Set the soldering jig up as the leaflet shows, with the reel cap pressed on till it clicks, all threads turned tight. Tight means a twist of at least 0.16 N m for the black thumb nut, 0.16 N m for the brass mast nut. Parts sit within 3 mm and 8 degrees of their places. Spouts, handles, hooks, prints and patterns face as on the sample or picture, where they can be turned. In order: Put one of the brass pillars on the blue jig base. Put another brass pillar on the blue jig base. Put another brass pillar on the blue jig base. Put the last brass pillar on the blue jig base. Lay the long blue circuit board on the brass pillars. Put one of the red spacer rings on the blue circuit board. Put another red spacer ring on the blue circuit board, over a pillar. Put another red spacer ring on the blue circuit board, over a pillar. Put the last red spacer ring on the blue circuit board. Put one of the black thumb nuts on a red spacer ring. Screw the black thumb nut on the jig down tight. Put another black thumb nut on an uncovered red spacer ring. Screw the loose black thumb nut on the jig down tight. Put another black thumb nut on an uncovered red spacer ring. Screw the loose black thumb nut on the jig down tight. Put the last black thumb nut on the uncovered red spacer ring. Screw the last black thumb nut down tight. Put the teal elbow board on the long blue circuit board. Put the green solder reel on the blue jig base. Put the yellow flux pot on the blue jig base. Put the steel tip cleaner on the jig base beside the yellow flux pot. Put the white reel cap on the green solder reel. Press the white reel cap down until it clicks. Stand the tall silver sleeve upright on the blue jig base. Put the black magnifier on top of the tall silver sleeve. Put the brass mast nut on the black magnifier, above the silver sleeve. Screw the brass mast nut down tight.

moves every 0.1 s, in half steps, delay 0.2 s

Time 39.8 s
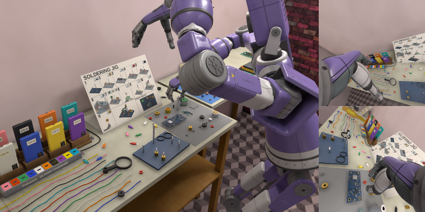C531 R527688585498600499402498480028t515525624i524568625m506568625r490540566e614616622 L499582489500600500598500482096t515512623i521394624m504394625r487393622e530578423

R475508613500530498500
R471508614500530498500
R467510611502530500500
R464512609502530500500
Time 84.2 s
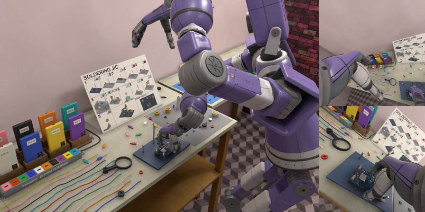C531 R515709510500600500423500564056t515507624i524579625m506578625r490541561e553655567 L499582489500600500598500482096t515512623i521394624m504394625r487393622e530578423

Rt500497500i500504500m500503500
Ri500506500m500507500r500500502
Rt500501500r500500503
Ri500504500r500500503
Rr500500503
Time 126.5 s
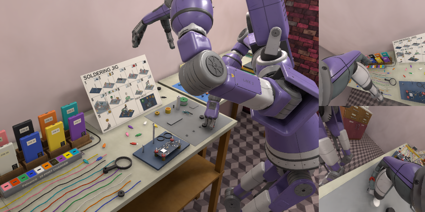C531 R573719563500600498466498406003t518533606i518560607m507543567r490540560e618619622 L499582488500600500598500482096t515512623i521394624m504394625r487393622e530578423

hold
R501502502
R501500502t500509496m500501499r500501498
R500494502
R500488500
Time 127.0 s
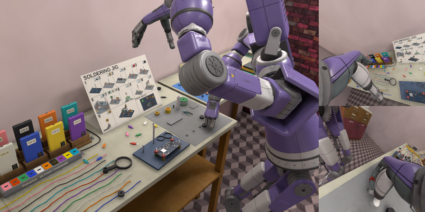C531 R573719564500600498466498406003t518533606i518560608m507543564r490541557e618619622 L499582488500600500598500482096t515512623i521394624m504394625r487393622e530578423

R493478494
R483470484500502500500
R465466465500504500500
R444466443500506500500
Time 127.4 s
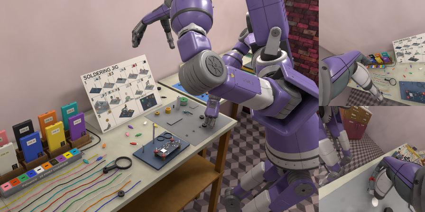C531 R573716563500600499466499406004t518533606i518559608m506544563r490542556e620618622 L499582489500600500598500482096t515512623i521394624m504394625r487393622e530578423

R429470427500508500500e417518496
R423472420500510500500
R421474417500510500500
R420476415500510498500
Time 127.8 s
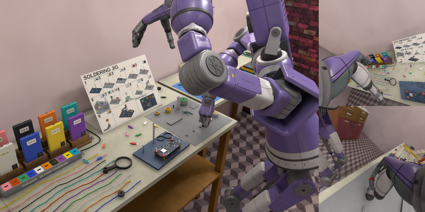C531 R563710553500600499462499407004t518533606i518559608m506544563r490542556e610620622 L499582489500600500598500482096t515512623i521394624m504394625r487393622e530578423

R419476417500510498500
R421478419502510500500
R423480420500508500500
R426484423500508500500
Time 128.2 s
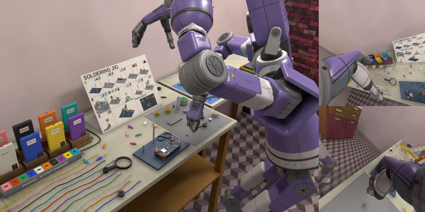C531 R546705536501600500456500410004t518533606i518559608m506544563r490542556e589626617 L499582489500600500598500482096t515512623i521394624m504394625r487393622e530578423

R437492438500508502500e429514452
R459506457500506502500
R476512478
hold
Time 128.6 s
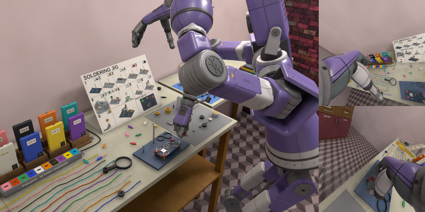C531 R531702520501600500451501413004t518533606i518559608m506544563r490542556e571631607 L498582488500600500598500482096t515512623i521394624m504394625r487393622e530578423

R498502500
hold
hold
R500502500
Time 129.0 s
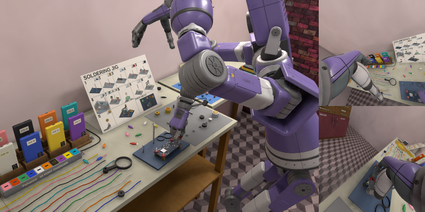C531 R528703517500600500450500413004t518533606i518559608m506544563r490542556e568632604 L499582489500600500598500482096t515512623i521394624m504394625r487393622e530578423

R500506500
R498510500
R498510500
R499510498
R500510498
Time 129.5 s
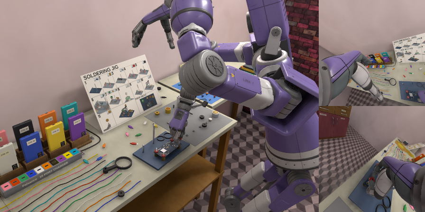C531 R528704517500600500450500413004t518533606i518559608m506544563r490542556e568633604 L499582489500600500598500482096t515512623i521394624m504394625r487393622e530578423

R500512500
R500512502
R500512500
R500510500
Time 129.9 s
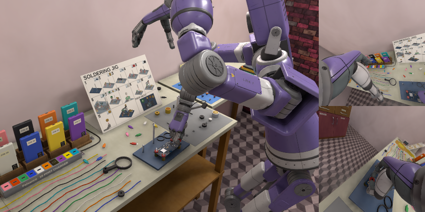C531 R528707517500600500450500413004t518533606i518559608m506544563r490542556e568634603 L499582489500600500598500482096t515512623i521394624m504394625r487393622e530578423

R500510500t499509495i502489493m500501499r500501500
R500510500
R500510500
R500512500
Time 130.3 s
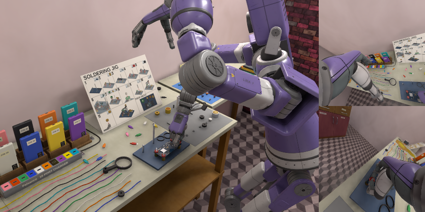C531 R528709517500600500450500413004t518533606i518559608m506545563r490543556e568635603 L499582489500600500598500482096t515512623i521394624m504394625r487393622e530578423

R500510500
hold
hold
hold
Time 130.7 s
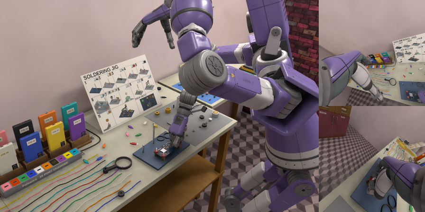C531 R528711517500600500450500413004t518533606i518559608m506545562r490543556e568636602 L498582489500600500598500482096t515512623i521394624m504394625r487393622e530578423

Rt500505498i501494497
Rt501500500i500499500
Rt500499500i500501500
Rt500498500i500502500
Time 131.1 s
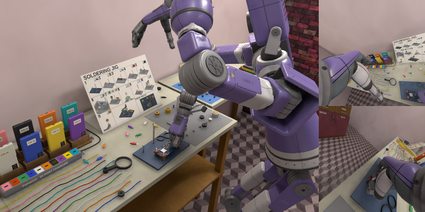C531 R528711517500600500450500413004t517533606i518560608m506545562r490543556e568636602 L499582489500600500598500482096t515512623i521394624m504394625r487393622e530578423

Rt500497500i500503500
Rt500496500i500503500
Ri499504500m500499502r500499502
hold
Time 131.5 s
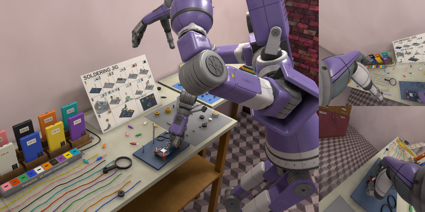C531 R528711517500600500450500413008t518531606i518562608m506545562r490543556e568636602 L499582489500600500598500482096t515512623i521394624m504394625r487393622e530578423

hold
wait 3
R500492500i500501499
R502482500
R500468500m500500503r500499502
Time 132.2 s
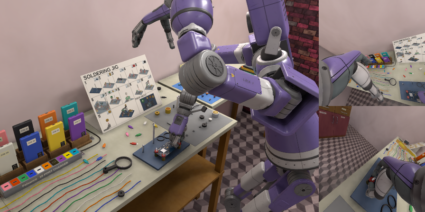C531 R528711517500600500450500413012t518528606i517565608m506544564r490542558e568636602 L499582489500600500598500482096t515512623i521394624m504394625r487393622e530578423

R500458500m500500506r500499505
R500456500m500500506r500499506
R500462500m500500506r500499505
R500476500m500499504r500499504
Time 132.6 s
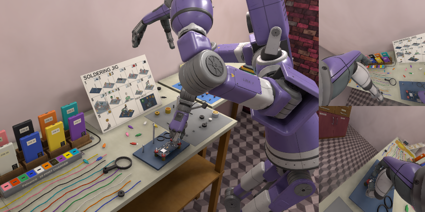C531 R528705517500600500450500413012t518528606i517566607m506544567r490541560e568634603 L499582489500600500598500482096t515512623i521394624m504394625r487393622e530578423

R500490500m500499503
Ri500499500m500500502
R500500500
hold
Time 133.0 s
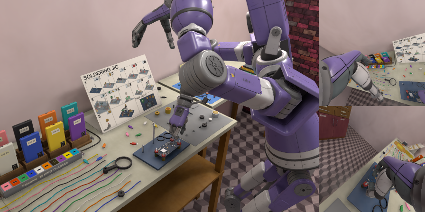C531 R528699517500600500450500413012t518528606i517566607m506543574r490540566e568631604 L498582489500600500598500482096t515512623i521394624m504394625r487393622e530578423

Rt500500501i500501503m500500501
Rt500494509i499509511m499501512
Rt500480517i501523517m498513534
Rt499468517i504534514m499543548
Rt500469509i504528506m501558538
Rt498478500i506514500m502550517
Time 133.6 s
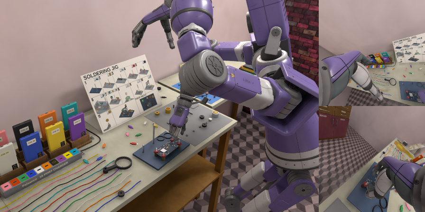C531 R528699517500600500450500413023t518522615i517576619m506544588r490540566e568631604 L499582489500600500598500482096t515512623i521394624m504394625r487393622e530578423

Rt498489497i504506498m501527502
Rm500510499
hold
hold
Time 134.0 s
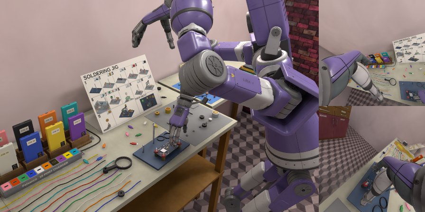C531 R528699517500600500450500413096t516490624i523601626m506603625r490540566e568631604 L499582489500600500598500482096t515512623i521394624m504394625r487393622e530578423

hold
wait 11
R505488515500506500500t500510502i500499500m500496500
R509478533500512500500t500515502i500493500m500490500
R512472561500520500500t500517501i500491499m500487500
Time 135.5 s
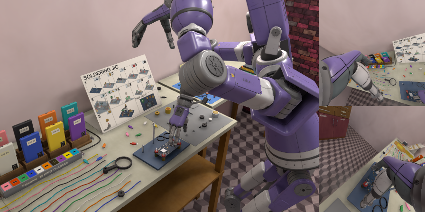C531 R528699518500600500449500414096t515489623i523601626m506606625r490540566e569631605 L498582488500600500598500482096t515512623i521394624m504394625r487393622e530578423

R515472582500524500500t500513500i500494499m500487500e570468550
R515472600500530500500t500512500i500493499m500487500e588462554
R514476606500532500500t499513500i500489500m500488500e596464548
R509480609500532500500t500509500i500488500m500488500
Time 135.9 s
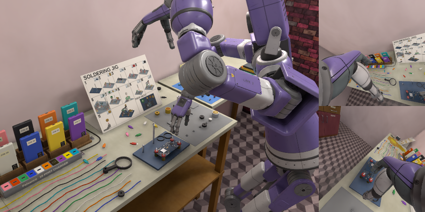C531 R531694531500600500438500422071t515506624i523592625m506592625r490540566e578627612 L498582489500600500598500482096t515512623i521394624m504394625r487393622e530578423

R505484610502532500500t500505500i500488500m500488500
R500488613502534500500t500503500i500489500m500490500
R498490611500532498500i500495500m500495500
R496492610500532498500t500503500i500496500m500497500
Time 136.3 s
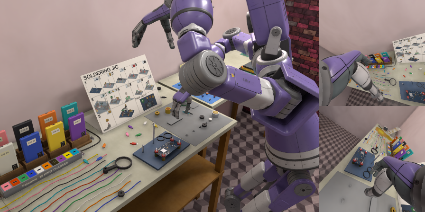C531 R532689557499600500419500441044t515517624i523576626m506575625r490540566e602619621 L499582489500600500598500482096t515512623i521394624m504394625r487393622e530578423

R492494611500532500500t500503500
R490498609500532500500t500501500
R488498608500534500500t500508499i500495499m500496499r500500499
R488500612502534500500t500502500i500499500m500499500r500501500
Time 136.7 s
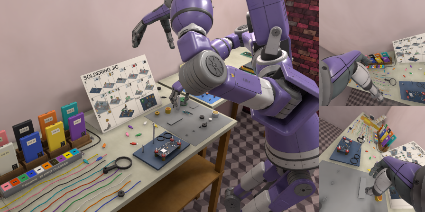C531 R531688576500600500409500458038t515520624i523573626m506572625r490540566e613616622 L499582489500600500598500482096t515512623i521394624m504394625r487393622e530578423

R484504609502532500500t500508498i500496499m500497499r500500499
R482506611500532500500t500498501i500502501m500502501r500500501
R480506610500534500500i500502500
R478508610502534500500t500496501
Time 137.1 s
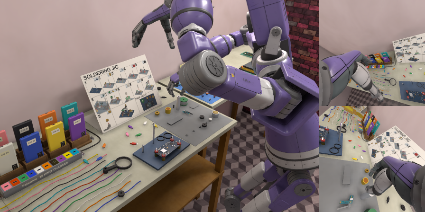C531 R528688599500600500402500481030t515525623i523570625m506570624r490540565e619613622 L499582489500600500598500482096t515512623i521394624m504394625r487393622e530578423

R474512607502532500500
R471514604500532500500
R471516604500534500500
R467518605502534500500e455508499
